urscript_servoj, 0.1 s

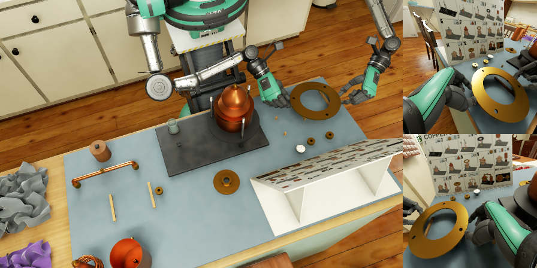R joints 49 12 -86 110 -6 -81 131, 388 176 50, 26 65 -72, 93 -36 0, 9, tips 11 31 123, 15 66 125, 6 44 72, -10 40 65, -21 39 59. L joints 48 82 -67 85 148 -50 -34, 445 353 53, -20 -67 -72, -96 29 0, 10, tips 13 -29 124, 15 -64 125, 6 -44 75, -10 -40 66, -21 -39 60. Torso joints 312. Base. Camera 928 -279 929, -51 11 -85, 32 95 -7
servoj([0.8557, 0.2021, -1.5073, 1.9265, -0.0987, -1.4141, 2.2824]) # right
rq_move(232) # right
set_thumb([0.011, 0.031, 0.123]) # right
set_index([0.015, 0.066, 0.125]) # right
set_middle([0.006, 0.044, 0.072]) # right
set_ring([-0.010, 0.040, 0.065]) # right
set_little([-0.021, 0.039, 0.059]) # right
servoj([0.8300, 1.4261, -1.1669, 1.4784, 2.5907, -0.8802, -0.5953]) # left
rq_move(228) # left
set_thumb([0.013, -0.029, 0.124]) # left
set_index([0.015, -0.064, 0.125]) # left
set_middle([0.006, -0.044, 0.075]) # left
set_ring([-0.010, -0.040, 0.066]) # left
set_little([-0.021, -0.039, 0.060]) # left
set_torso([0.312])
set_base([0.000, 0.000, 0.0000])

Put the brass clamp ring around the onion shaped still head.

servoj([0.8595, 0.1947, -1.5020, 1.9307, -0.0982, -1.4107, 2.2793]) # right
rq_move(231) # right
set_thumb([0.014, 0.030, 0.124]) # right
set_index([0.015, 0.064, 0.125]) # right
servoj([0.8306, 1.4318, -1.1657, 1.5000, 2.5931, -0.8787, -0.5852]) # left
rq_move(231) # left
set_thumb([0.016, -0.031, 0.124]) # left
set_index([0.015, -0.065, 0.125]) # left
set_middle([0.006, -0.044, 0.073]) # left
set_ring([-0.010, -0.040, 0.065]) # left
set_little([-0.021, -0.039, 0.059]) # left
set_base([0.000, 0.000, 0.0001])
